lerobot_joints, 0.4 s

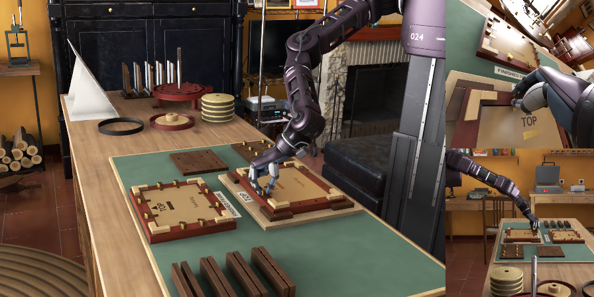R joints 62 21 -99 62 37 -75 118, 571 -177 59, 0 0 -100, 55 -84 0, 7, tips 12 28 104, 20 47 106, 5 47 105, -9 35 49, -18 35 44. Torso joints 853. Base. Camera 1423 482 568, -68 -64 -35, -69 72 2
{"j1.pos": 61.9, "j2.pos": 21.3, "j3.pos": -99.2, "j4.pos": 61.7, "j5.pos": 36.7, "j6.pos": -74.5, "j7.pos": 118.0, "grip.pos": 9, "thumb_x.pos": 12.2, "thumb_y.pos": 27.7, "thumb_z.pos": 104.2, "index_x.pos": 20.1, "index_y.pos": 47.0, "index_z.pos": 105.6, "middle_x.pos": 5.4, "middle_y.pos": 47.5, "middle_z.pos": 105.3, "ring_x.pos": -8.8, "ring_y.pos": 35.2, "ring_z.pos": 48.9, "little_x.pos": -18.2, "little_y.pos": 34.8, "little_z.pos": 44.2, "t1.pos": 853.0, "forward.pos": 0.0, "left.pos": 0.0, "turn_left.pos": 0.0}

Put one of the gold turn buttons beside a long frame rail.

{"j1.pos": 61.8, "j2.pos": 21.2, "j3.pos": -99.2, "j4.pos": 61.4, "j5.pos": 36.6, "j6.pos": -74.4, "j7.pos": 118.0, "grip.pos": 15, "thumb_x.pos": 12.3, "thumb_y.pos": 24.3, "thumb_z.pos": 104.4, "index_x.pos": 20.6, "index_y.pos": 50.2, "index_z.pos": 105.7, "middle_x.pos": 5.5, "middle_y.pos": 51.5, "middle_z.pos": 105.3, "ring_x.pos": -8.1, "ring_y.pos": 34.7, "ring_z.pos": 49.6, "little_x.pos": -17.7, "little_y.pos": 34.8, "little_z.pos": 44.0, "t1.pos": 853.0, "forward.pos": 0.1, "left.pos": -0.1, "turn_left.pos": 0.0}
